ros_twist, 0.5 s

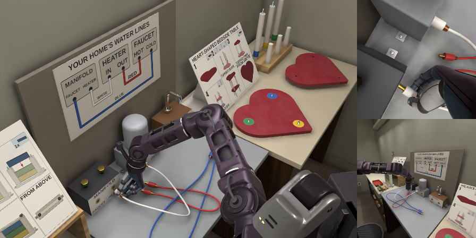R 371 -510 41, 69 38 -61, -52 -32 -79, 11, tips 12 28 104, 19 52 106, 4 50 105, -8 36 47, -18 35 43. Base. Camera 300 303 1056, -12 -75 -65, -99 15 0

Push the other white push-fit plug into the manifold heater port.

twist: {linear: {x: -0.020, y: 0.022, z: 0.000}, angular: {x: 0.00, y: 0.00, z: 0.00}}
gripper: {position: 0.000}
thumb: {thumb_x: 0.000, thumb_y: -0.002, thumb_z: 0.001}
index: {index_x: 0.000, index_y: 0.000, index_z: 0.000}
middle: {middle_x: 0.000, middle_y: 0.000, middle_z: 0.000}
ring: {ring_x: 0.000, ring_y: 0.000, ring_z: 0.000}
little: {little_x: 0.000, little_y: 0.000, little_z: 0.000}
cmd_vel: {linear: {x: 0.000, y: 0.000}, angular: {z: 0.000}}
